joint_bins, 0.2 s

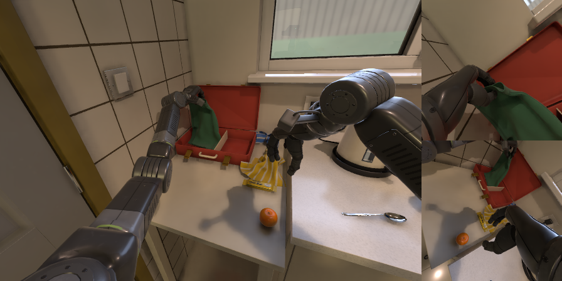R joints 92 -7 -55 73 66 -86 12, 489 181 1053, -1 0 -100, 49 87 0, 46, tips 15 17 124, 24 77 125, 6 78 125, -10 40 66, -21 39 60. L joints 73 43 4 44 38 -37 -23, 696 681 1081, 67 26 -70, -65 -25 -71, 1, tips 16 -41 123, 23 -58 125, 6 -57 125, -10 -43 56, -22 -42 51. Torso joints 225. Base. Head 42 25. Camera 117 66 1337, 62 61 -50, 67 -74 -7

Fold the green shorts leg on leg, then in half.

128 128 128 128 128 128 128 121 128 128 128 128 128 128 128 128 128 128 128 128 128 128 128 125 128 129 130 128 127 129 0 128 128 128 128 128 128 128 128 128 128 128 128 128 128 128 128 128 128 128 128 128
